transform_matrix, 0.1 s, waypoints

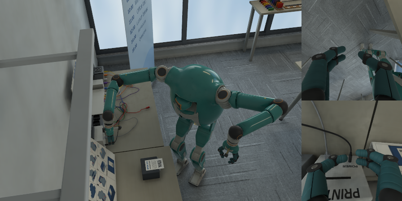R 561 -349 813, 13 1 -99, 60 79 9, 17, tips 0 -18 130, 12 17 131, -12 17 131. L 361 404 986, 1 -5 -100, 1 -100 5, 30, tips 0 24 145, 12 -23 146, -12 -23 146. Base. Camera 1308 632 2312, -57 -45 -69, -59 81 -5
right matrix: -0.787 0.603 0.132 0.561 0.609 0.793 0.013 -0.349 -0.097 0.090 -0.991 0.813; gripper: 0.017; thumb: 0.000 -0.018 0.130; index: 0.012 0.017 0.131; middle: -0.012 0.017 0.131
left matrix: 1.000 0.006 0.007 0.361 0.006 -0.999 -0.051 0.404 0.006 0.051 -0.999 0.986; gripper: 0.030; thumb: 0.000 0.024 0.145; index: 0.012 -0.023 0.146; middle: -0.012 -0.023 0.146
base: 0.000 0.000 0.000

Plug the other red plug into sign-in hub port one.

right matrix: -0.852 0.511 0.110 0.548 0.516 0.856 0.021 -0.340 -0.084 0.075 -0.994 0.821; index: 0.012 0.017 0.130; middle: -0.012 0.017 0.130
left matrix: 1.000 0.006 0.009 0.361 0.007 -0.998 -0.058 0.404 0.009 0.058 -0.998 0.986; middle: -0.012 -0.024 0.146
